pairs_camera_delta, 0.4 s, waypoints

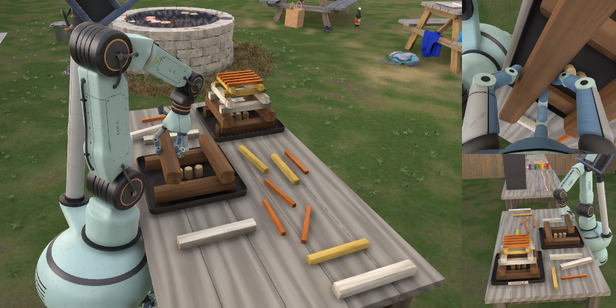R -200 -5 1227, -27 87 42, 91 9 40, 42, tips 0 -38 147, 16 19 143, -15 19 143. Base. Camera 763, 2 -86 -52

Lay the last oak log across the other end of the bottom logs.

position x=-28 y=+14 z=+19 rotation rx=+0.3 ry=-0.5 rz=+0.4 grip=-15 thumb thumb_x=+0 thumb_y=+15 thumb_z=-4 index index_x=+1 index_y=-9 index_z=-1 middle middle_x=-2 middle_y=-9 middle_z=-1 | base forward=+0 left=+0 turn_left=+0.0
